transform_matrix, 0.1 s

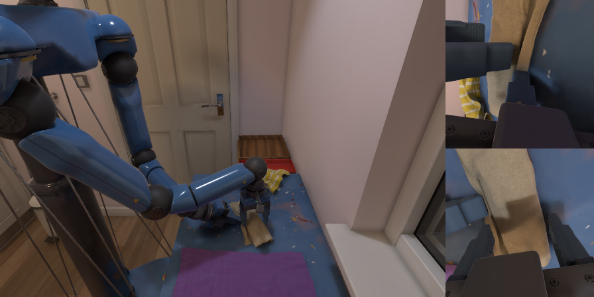R 545 12 859, 0 0 -100, 96 29 0, 74. L 484 29 834, 80 24 -55, -53 -16 -83, 0. Base. Camera 494 -612 1504, -7 87 -48, 100 6 -5
right matrix: -0.294 0.956 0.005 0.545 0.956 0.294 -0.002 0.012 -0.003 0.004 -1.000 0.859; gripper: 0.074
left matrix: 0.290 -0.530 0.797 0.484 -0.957 -0.160 0.242 0.029 0.000 -0.833 -0.554 0.834; gripper: 0.000
base: 0.000 0.000 0.000

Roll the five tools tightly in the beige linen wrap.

right matrix: -0.294 0.956 0.005 0.545 0.956 0.294 0.000 0.012 -0.002 0.005 -1.000 0.849
left matrix: 0.291 -0.533 0.795 0.484 -0.957 -0.160 0.243 0.030 -0.003 -0.831 -0.556 0.833
